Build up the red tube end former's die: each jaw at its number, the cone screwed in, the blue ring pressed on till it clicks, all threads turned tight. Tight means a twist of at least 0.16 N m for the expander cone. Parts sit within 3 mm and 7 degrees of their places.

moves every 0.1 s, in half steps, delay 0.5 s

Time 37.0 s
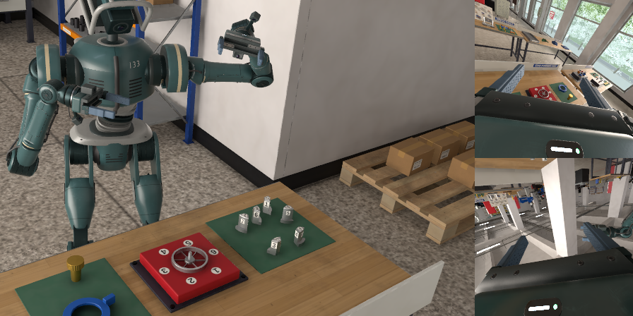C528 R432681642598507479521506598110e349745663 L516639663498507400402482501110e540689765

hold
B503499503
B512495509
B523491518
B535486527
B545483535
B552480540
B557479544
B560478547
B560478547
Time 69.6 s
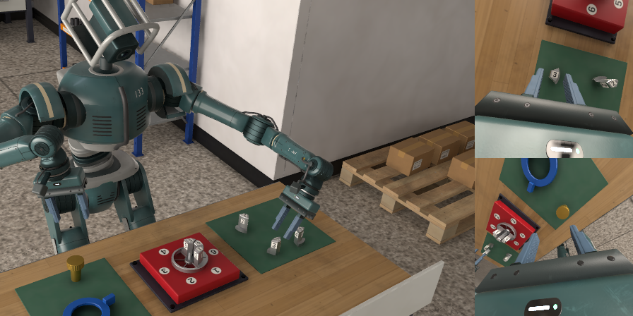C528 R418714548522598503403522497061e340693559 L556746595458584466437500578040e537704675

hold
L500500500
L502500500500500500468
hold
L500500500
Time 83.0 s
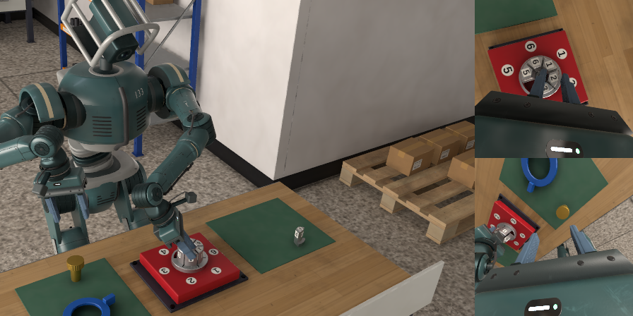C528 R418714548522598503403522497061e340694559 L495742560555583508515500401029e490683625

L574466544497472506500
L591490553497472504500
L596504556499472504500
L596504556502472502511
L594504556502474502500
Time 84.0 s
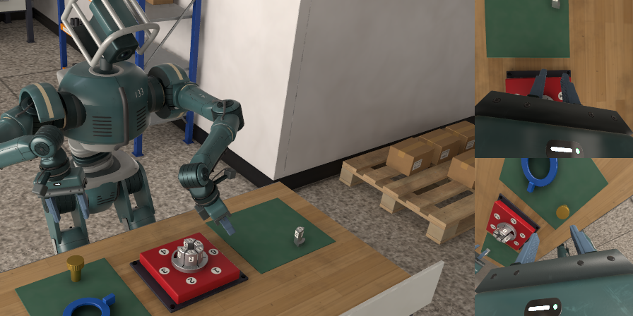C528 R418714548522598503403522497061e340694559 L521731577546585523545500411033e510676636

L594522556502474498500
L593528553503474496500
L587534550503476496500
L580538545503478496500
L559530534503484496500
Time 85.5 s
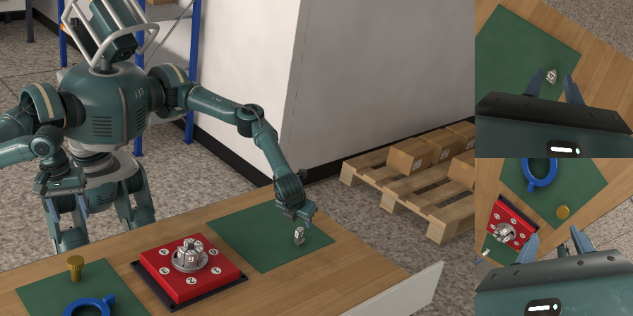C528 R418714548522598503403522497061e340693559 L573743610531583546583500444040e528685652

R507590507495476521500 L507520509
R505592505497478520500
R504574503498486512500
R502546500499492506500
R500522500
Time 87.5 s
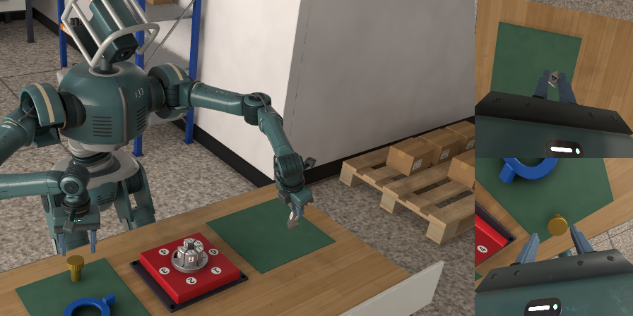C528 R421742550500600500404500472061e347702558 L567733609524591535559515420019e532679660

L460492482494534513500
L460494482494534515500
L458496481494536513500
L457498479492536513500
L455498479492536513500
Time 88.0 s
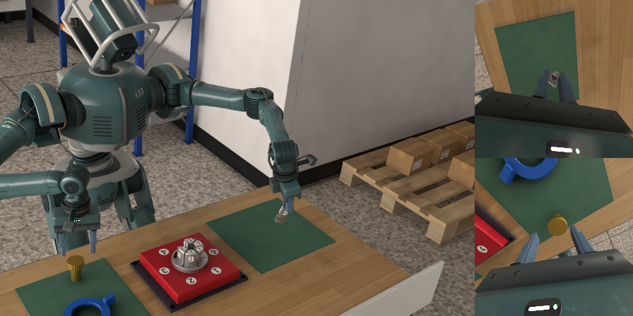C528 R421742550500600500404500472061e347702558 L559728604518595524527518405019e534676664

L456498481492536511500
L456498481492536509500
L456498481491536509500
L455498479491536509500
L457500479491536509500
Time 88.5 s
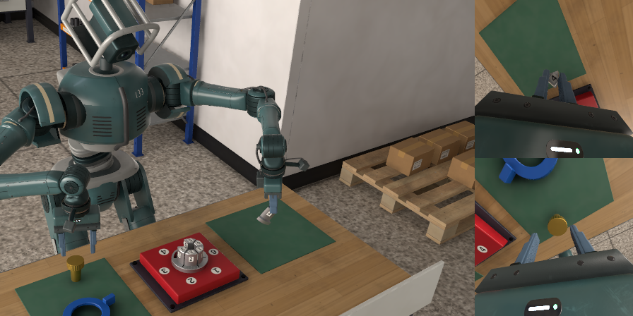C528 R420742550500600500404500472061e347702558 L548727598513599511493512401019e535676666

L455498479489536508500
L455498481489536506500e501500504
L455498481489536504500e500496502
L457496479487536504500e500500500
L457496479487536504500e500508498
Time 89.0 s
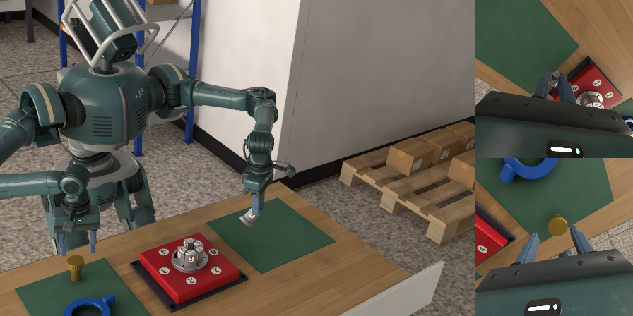C528 R421742550500600500404500472061e347702558 L536727592507600499459502409019e536677667

L456498481488536502500e500512498
L455498481486536500500e499506496
L457498479486536500500
L457496479486536500500
L456498481484536499500
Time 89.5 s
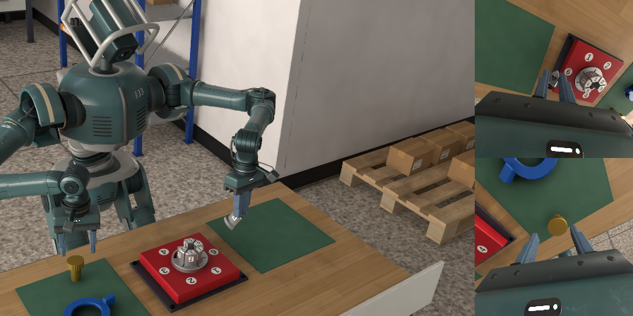C528 R420742550500600500404500472061e347702558 L524726586500599487431490429019e536677667

L458498481484536499500
L460498482484534497500
L458498481485534495500
L458498481483534495500
L460498482483534495500
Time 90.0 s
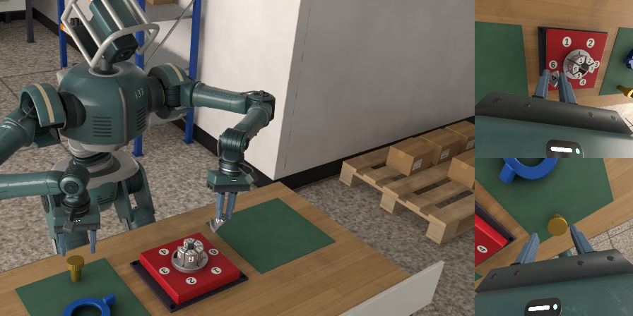C528 R420742550500600500404500472061e348703558 L513726580494597475411484458019e535679666

L460500482483534495500
L460502482483532493500
L460500483481532493500
L462498484479532491500
L464500484481532491500
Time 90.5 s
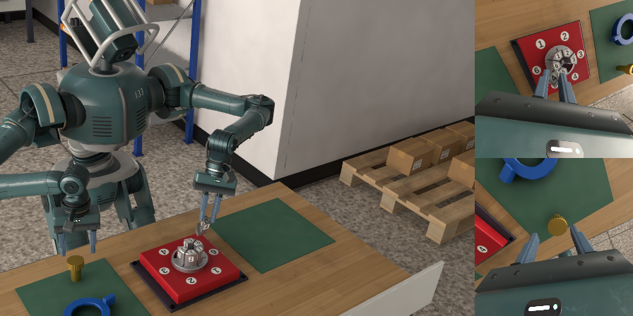C528 R420742550500600500404500472061e348703558 L502726575488592463402484492019e535682665

L468502485483526491500
L474500488487520494500
L486500496492512497500
L496498499
hold
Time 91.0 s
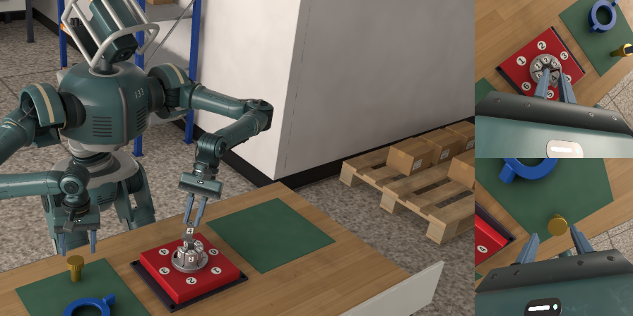C528 R421742550500600500404500472061e348703558 L491727569482586452403494524019e534685663

hold
R496510499500500500496 L502504500500500500500
R492520499500500500490 L504510503
R490530498 L504520503
R492538499 L500530500
R494534499 L500540500500502500500
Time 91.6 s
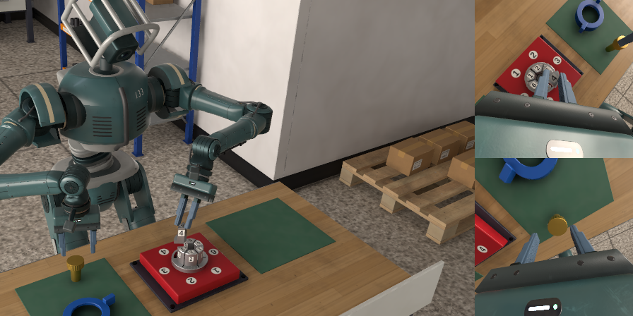C528 R421742550500600500404500472061e348703558 L487727567479583448407500537019e533687661

R498524500 L500546500
R500512500 L500538500
L500528502
L500518500e498502498
L500516500
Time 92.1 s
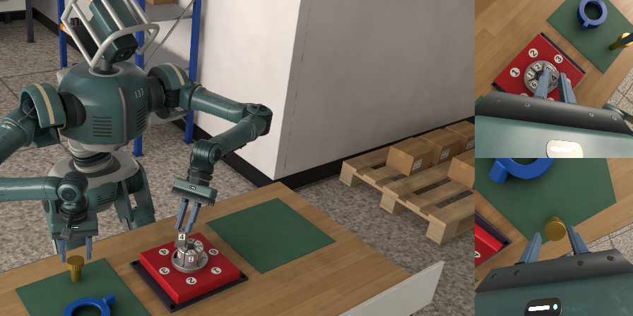C528 R419748549500600500404500472051e345704559 L488731567479583448407500537019e534689662

L498508502
hold
hold
hold
R500500500500500500488 L500504500500500500510
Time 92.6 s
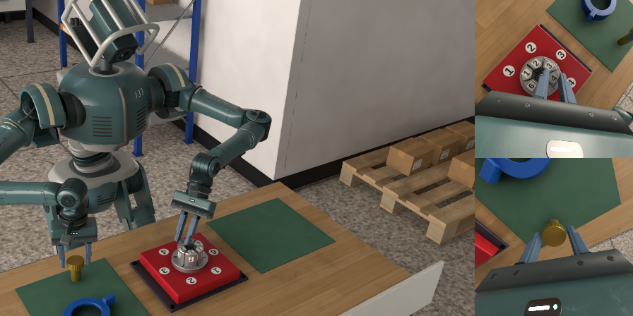C528 R419751549500600500404500472051e345705559 L488741567479583448407500538019e533694662

hold
hold
hold
R500492500 L502492502
R500478500500500500496 L503480507
R506452501500496500500 L512460514500502500500
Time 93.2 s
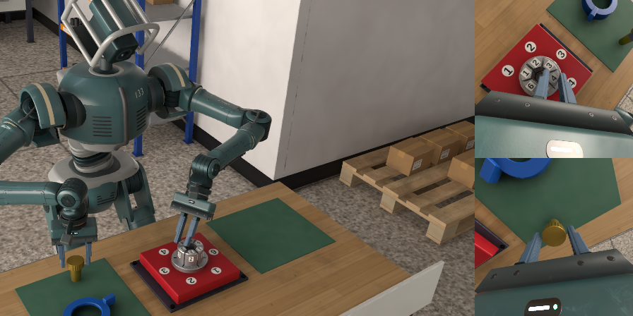C528 R419751549500600500404500472051e345705559 L488742567479583448407500537020e533694662

R516428503498488500500 L527442523502508498500
R531412507498478500500e540468478 L550446532505514497500
R547412512500472500500e553448472 L570472542505522497500
R563424514500470500500e565438472 L585492548505528497500
R580442517500468500500e575438476 L589500551505530497500
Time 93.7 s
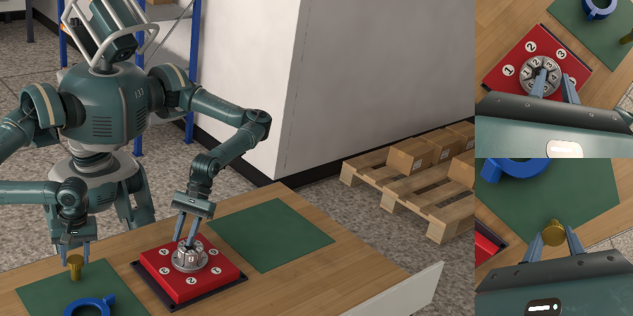C528 R419750550500600501404500472043e345704559 L488740568479583448407500537029e534693663

R590464519500466500500e584448481 L589500551505530497500
R596482519500468500500e591454486 L589500551504530499500
R598492520500468500500 L587498550502530498500
R600494522500470500500 L582498548502528498500
R600496522500470500500 L567498539502524500500
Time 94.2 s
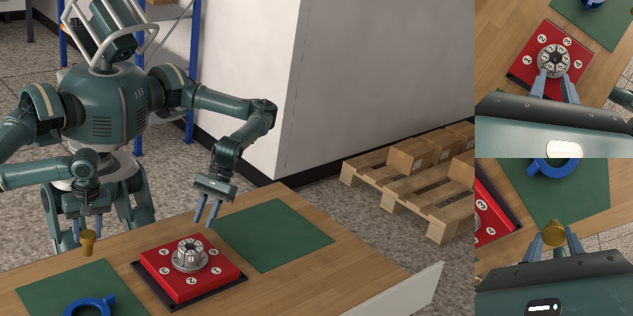C528 R429729552500600500411500454043e356694554 L502730578473585454414501552029e539689674

R600498520498470498500 L546498528502516500500
R600500520498468498500 L526500514500510498500
R600500522500468498500 L509500506
R598502522500468500500
R592504519500470500500
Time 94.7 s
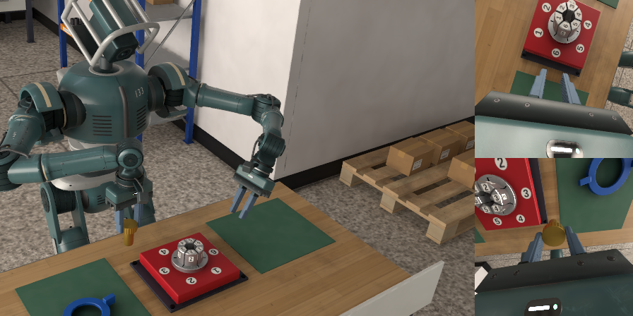C528 R454724558499600501429500429043e382684552 L525730592464586465431500573029e541690685

R574504516500474498500
R551504510498482498500
R528502504498490498500
hold
hold
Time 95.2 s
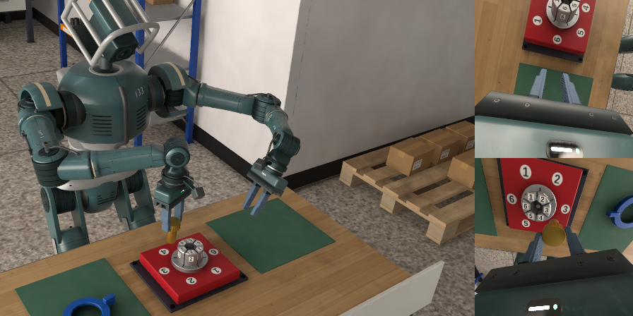C528 R481725564499600500454500411043e408683559 L532730596461587469438500579029e542690687

hold
hold
R494508497500498500500
R489522494500496500500
R489536494500486500500
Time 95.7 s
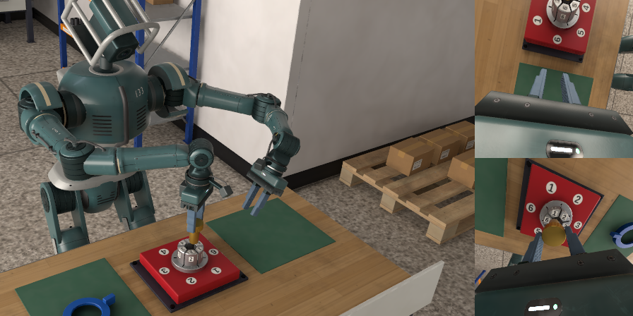C528 R494726567500600500467500406043e420682566 L532730596461587469438500578029e542690687

R494544497502478500500
R500540502502480500500
R502528500500488500500
R500520500498494500500
R500514500500506500500
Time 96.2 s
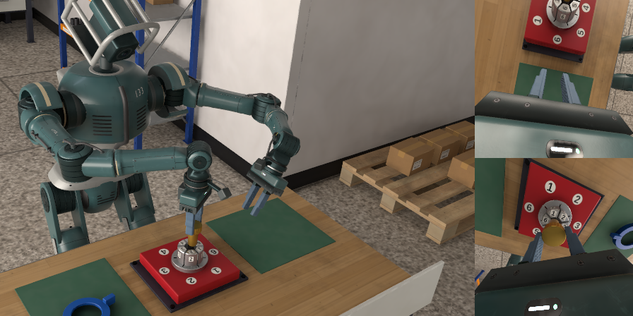C528 R493728566500600500468500405043e418683565 L532730596461587469438500578029e542690687

R500508502500546500500
R500502500500586500500
R500502500500606500500
R500502500500610500500
R500502500500610500500
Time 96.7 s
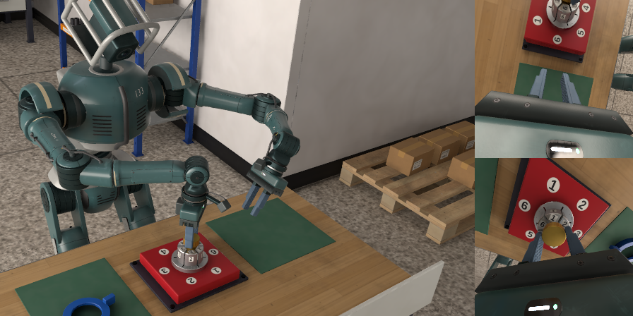C528 R492738566500600500482500402043e417688564 L532730596461587469438500578029e542690687

R500502500500610500500
R500502500500610500500
R500502500500610500500
R500502500500610500500
R500502500500610500500
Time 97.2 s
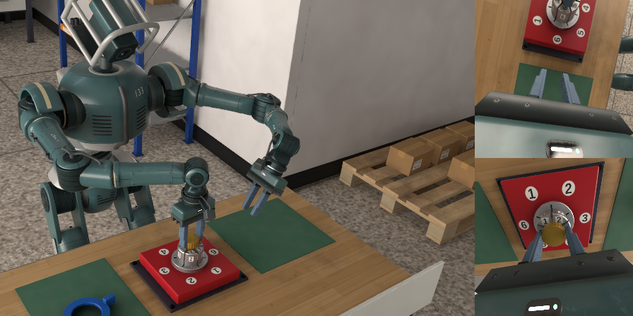C528 R492739566500600500420500439043e417689564 L532730596461587469438500578029e542690687

R500502500500610500500
R500502500500610500500
R500502500498610500500
R500502500498610500500
R500502500500610500500
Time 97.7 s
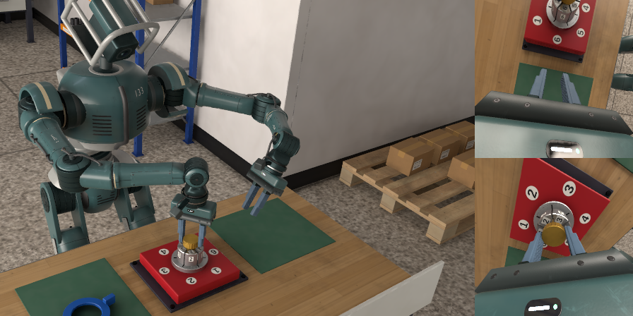C528 R492739566500600500407500537043e417690565 L532730596461587469438500578029e542690687

R500502500498610500500
R500502500498610500500
R500500500500610500500
R500500500500610500500
R500500500500610500500
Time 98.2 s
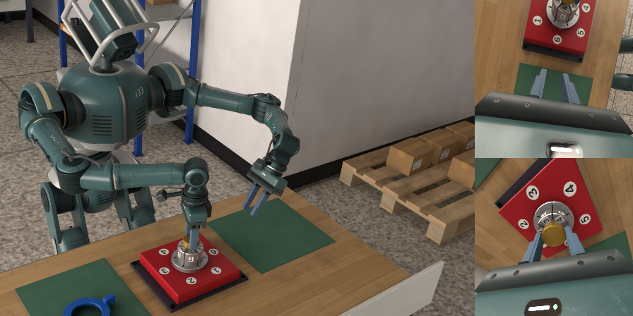C528 R492739566500600500483500599043e417691565 L532730596461587469438500578029e542690687

R500500500500610500500
R500500500500610500500
R500500500500610500500
R500500500500610500500
R500500500500610500500
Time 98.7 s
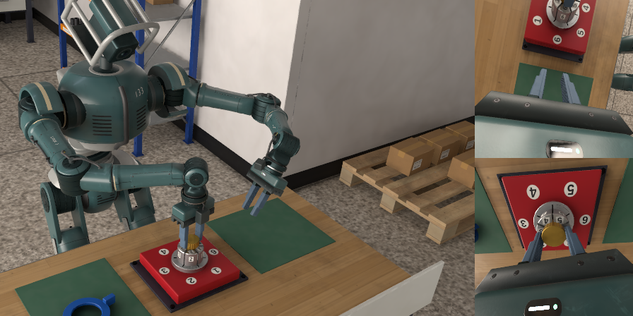C528 R492739566500600500576500565043e417692565 L532730596461587469438500578029e542690687

R500500500500610500500
R500500500500610500500e503518505
R500500500500604500500
R500500500500566500500
hold
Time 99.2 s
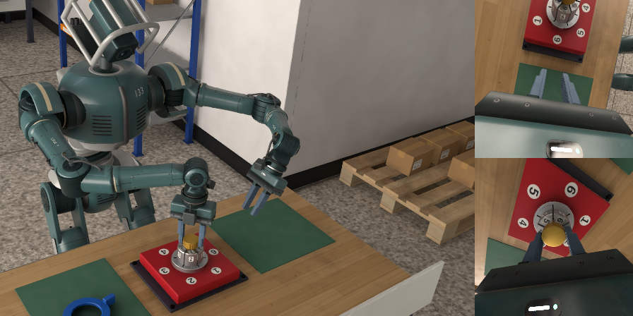C528 R492739566500600500595500469043e417694565 L532730596461587469438500578029e542690687

hold
R500500500500500500500
R500502500500492500513
R500502500500454500500
R500500500500414500500
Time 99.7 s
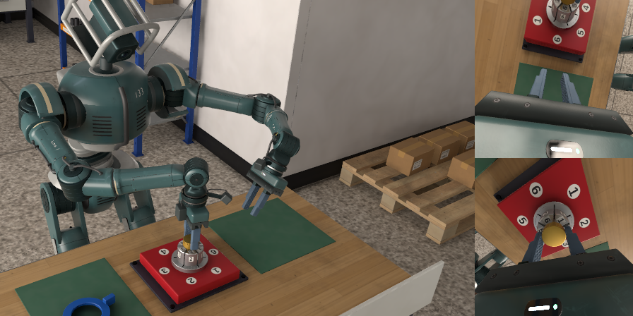C528 R492739566500600500535500406043e418697566 L532730596461587469438500578029e542690687

R500498500500394500500
R500500500500390500500
R500502500500390500500
R500500500500390500500
R500498500500390500500
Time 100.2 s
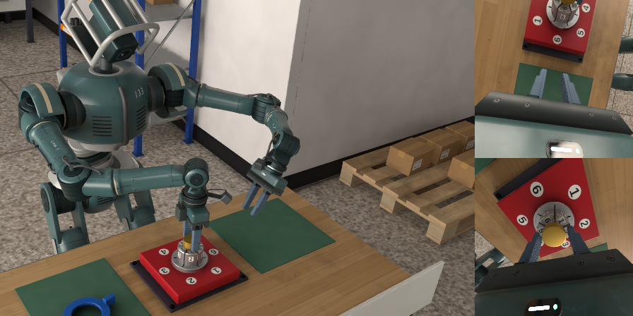C528 R492740566500600500547500412056e418697566 L532730596461587469438500578029e542690687

R500500500500390500500
R500500500500390500500
R500500500500390500500
R500500500500390500500
R500500500500390500500
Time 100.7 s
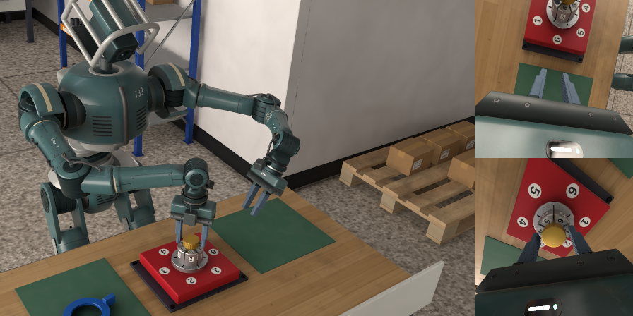C528 R492739566500600500600500493056e418694565 L532730596461587469438500578029e542690687

R500500500500390500500
R500500500500390500500
R500500500500390500500
R500500500500390500500
R500500500500390502500
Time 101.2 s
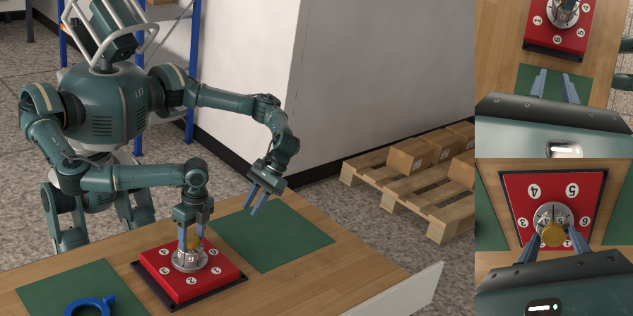C528 R492739566500600500557500582056e417692565 L532730596461587469438500578029e542690687

R500498500500390502500
R500498500502392500500
R500500500502392500500
R500500500500390500500
R500500502500388500500
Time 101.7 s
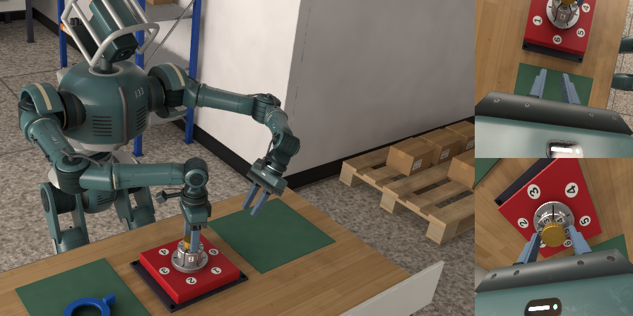C528 R492739566501600500459500591056e417690564 L532730596461587469438500578029e542690687

R500500500500390500500
R500500500500390500500
R500500500500390500500
R500500500500390500492
R500500498500390502500
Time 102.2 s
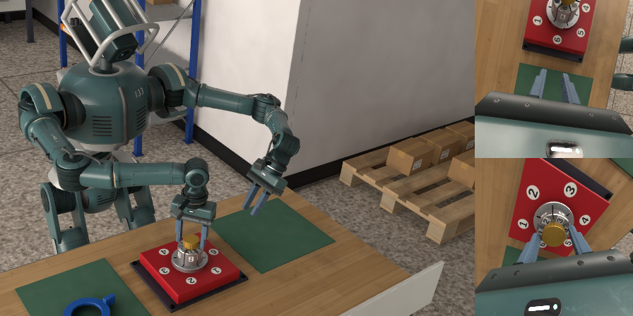C528 R492739566500600500401500513056e417689564 L532730596461587469438500578029e542690687

R500500500500406502485
R500500500500482500500
R500500500500562500500
R500500500500602500500
R500500500500610500493e500512502
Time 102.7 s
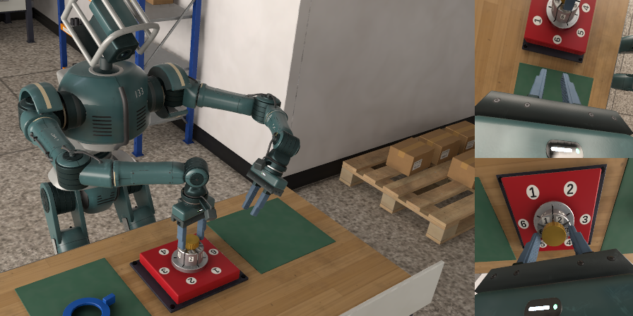C528 R492739566500600500438500422053e417688564 L532730596461587469438500578029e542690687

R500500500500610500504
R500500500500610498500
R500500500500610498500
R500500500500610500500
R500500500500610500500
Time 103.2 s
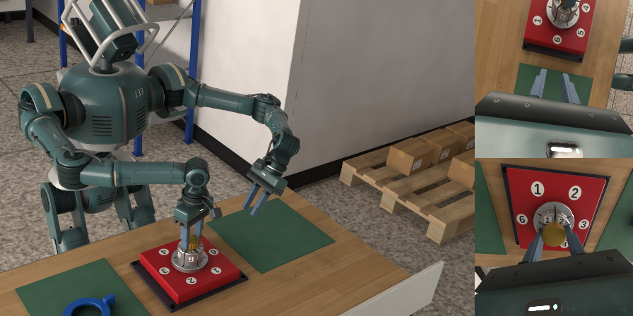C528 R492739566499600500435500424043e417688564 L532730596461587469438500578029e542690687

R500500500498610500500
R500500500498610500500
R500500500498610500500
R500500500498612498500
R500500500498612498500
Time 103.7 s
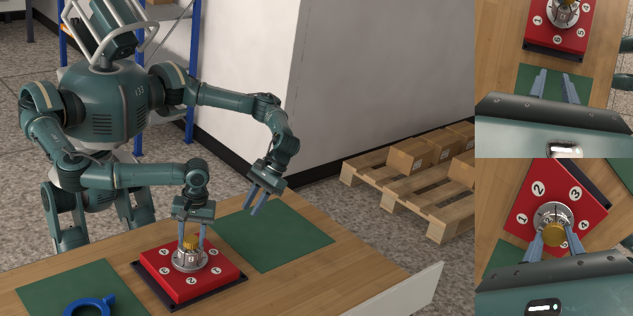C528 R492739566499600500401499516043e417690565 L532730596461587469438500578029e542689687

R500500500498610500500
R500500500498610500500
R500500500498610500500
R500500500498610500500
R500500500498610500500
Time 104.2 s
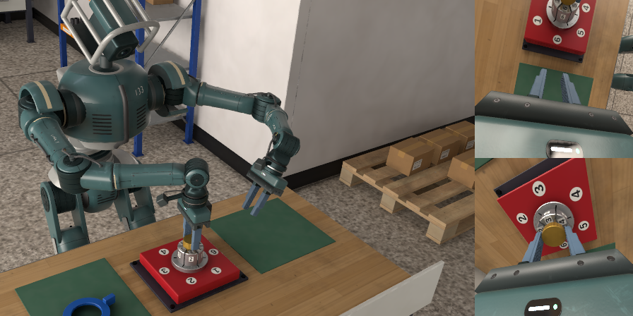C528 R492739566500600501464499593043e417691565 L532730596461587469438500578029e542689687

R500500500498610502500
R500500500500610502500
R500500500500610502500
R500500500500610502500
R500500500500610502500
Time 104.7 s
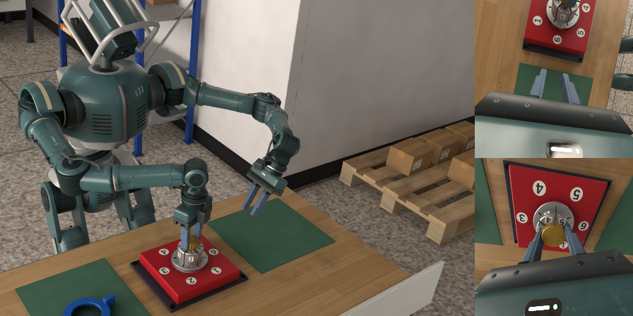C528 R492739566501600501561499579043e417693565 L532730596461587469438500578029e542689687

R500500500500610502500
R500500500500610502500
R500498500500610500500
R500498500500602500500
R500498500500566500500
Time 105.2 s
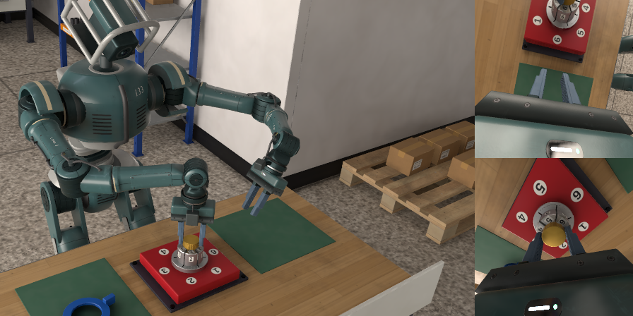C528 R492740566501600500599499489043e417694565 L532730596461587469438500578029e542689687

hold
hold
hold
hold
hold
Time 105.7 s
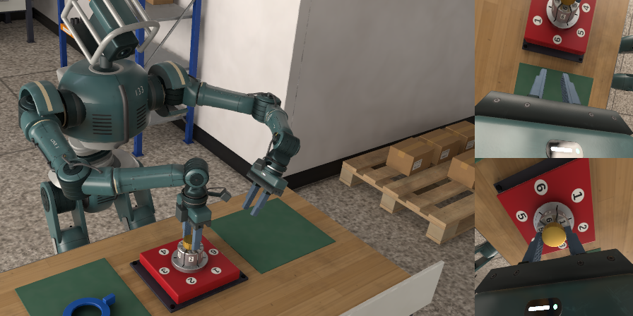C528 R492740566500600500544500410043e418696566 L532730596461587469438500578029e542689687

hold
R500496502
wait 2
R500496502500454500513
R500496502500408500500
R500498500500392500500
R500502498500392502500
R498502498500390502500
R500502500500390500500
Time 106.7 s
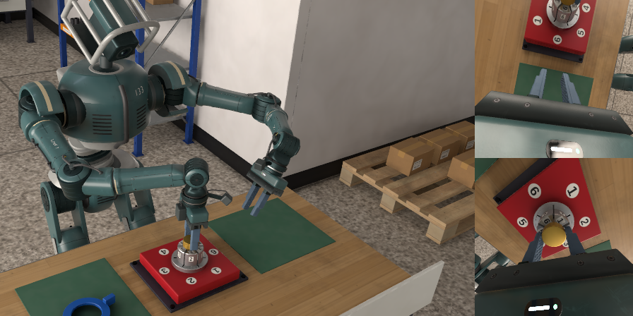C528 R492740566500600500538500407043e418696566 L532730596461587469438500578029e542689687

R500500500502390500500
R500500500502390500500
R500500500500390500500
R500500500500390500500
R500500500500390500500
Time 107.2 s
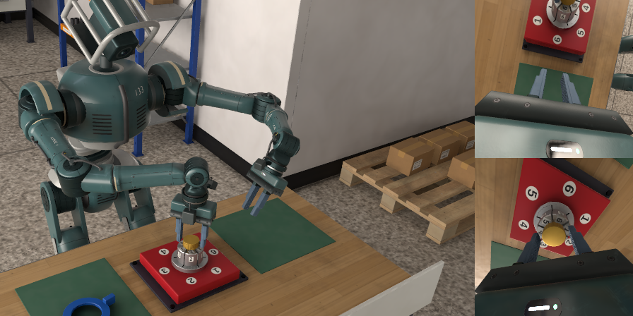C528 R492739566500600499598500483056e418694565 L532730596461587469438500578029e542689687

R500500500500390500500
R500500500500390500500
R500500500500390500500
R500500500500390500500
R500500500500390500500
